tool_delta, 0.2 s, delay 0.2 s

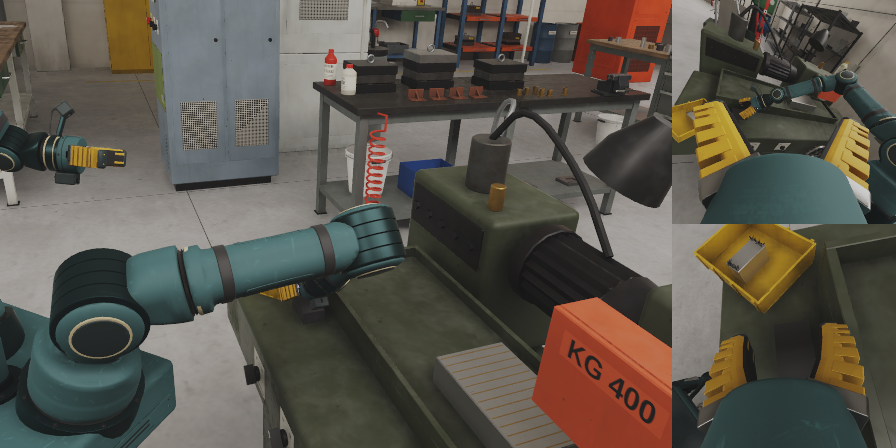R -39 711 1155, -29 66 70, 92 0 38, 65. L -399 377 1056, 100 7 4, 6 -31 -95, 87. Camera 732, 2 42 91, 100 -5 0

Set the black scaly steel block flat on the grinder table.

R498500502500500500499 L500500500500500500501
